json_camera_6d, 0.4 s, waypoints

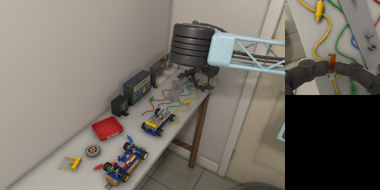R 286 -43 1238, -27 74 62, -61 -63 48, 7, tips 0 -17 158, 30 107 171, 0 12 160, -30 99 174. Camera 730, 1 -81 -58
{"arm": {"position": [0.286, -0.043, 1.238], "rotation": [-0.742, 0.251, -0.621, -0.613, -0.627, 0.480], "gripper": 0.007, "thumb": [0.000, -0.017, 0.158], "index": [0.030, 0.107, 0.171], "middle": [0.000, 0.012, 0.160], "ring": [-0.030, 0.099, 0.174]}}

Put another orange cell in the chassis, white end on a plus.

{"arm": {"position": [0.248, -0.043, 1.175], "rotation": [-0.743, 0.342, -0.575, -0.606, -0.708, 0.362], "gripper": 0.000, "thumb": [0.000, -0.013, 0.155], "index": [0.030, 0.101, 0.174], "middle": [0.000, 0.005, 0.156], "ring": [-0.030, 0.095, 0.176]}}
